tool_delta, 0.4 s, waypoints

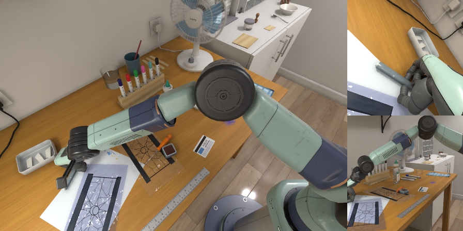R -357 623 240, 0 100 0, -98 0 18, 3, tips 18 33 106, 18 58 107, 6 44 70, -10 40 62, -21 39 56. Camera 619, -1 79 61, 100 1 0

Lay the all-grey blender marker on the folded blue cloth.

R493479442500500502497t501505498i501492497m500500496r500500496l500500497
